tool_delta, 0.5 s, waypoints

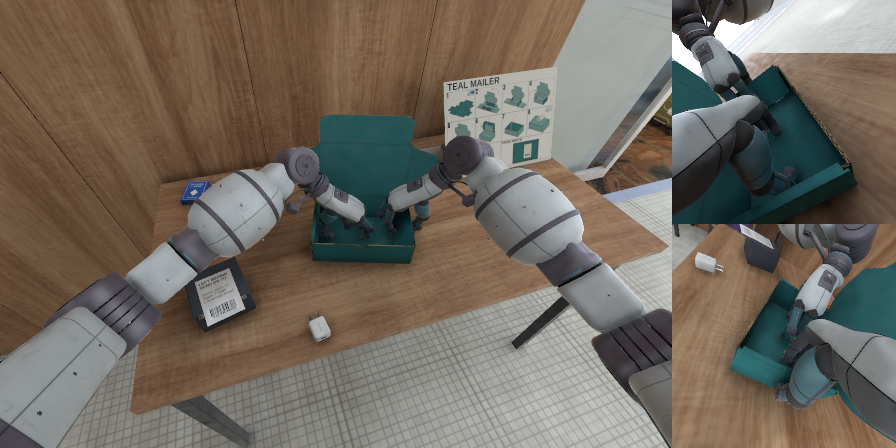R 180 613 546, 5 100 0, -99 5 14, 28, tips 21 34 152, 30 81 154, 6 84 154. L 26 639 538, 1 100 2, -100 1 5, 40, tips 23 -18 142, 22 -103 144, 8 -54 93. Base. Head 2 48. Camera 1451, 0 74 68, 100 0 0

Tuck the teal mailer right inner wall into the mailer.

R499496508509500499479t501512498i500490498m500494499 L503502518498502500484t499499500i501510500m500500500 B500500500
